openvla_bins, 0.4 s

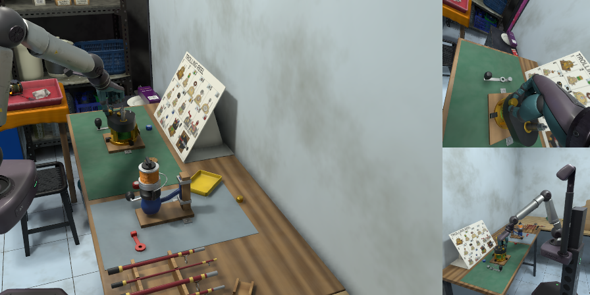R -404 -133 1609, -2 87 49, 23 -47 85, 8, tips 16 31 125, 16 63 127, 6 44 69, -10 41 63, -21 41 57. Base. Camera 794, 3 -88 -48

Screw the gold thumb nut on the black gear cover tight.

128 128 128 128 128 128 26 118 128 128 137 127 127 128 128 128 128 128 128 128 128 128 128 128 128
